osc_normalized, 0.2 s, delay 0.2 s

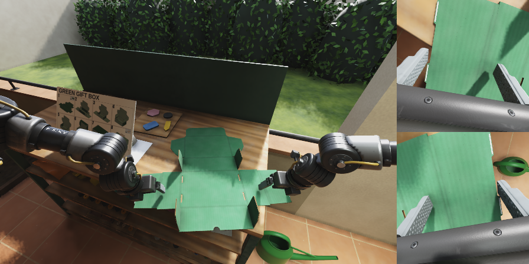R 527 -268 877, 33 17 -93, 9 -98 -15, 100. L 484 207 878, 35 -11 -93, 9 -98 15, 100. Base. Head 3 39. Camera 136 4 1455, 78 4 -63, 5 -100 0

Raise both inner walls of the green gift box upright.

[0.000, 0.021, 0.073, 0.020, 0.002, -0.004, -0.81, 0.002, -0.013, 0.074, 0.000, 0.000, 0.000, -0.82, 0.000, 0.000, 0.000, 0.000, 0.000]
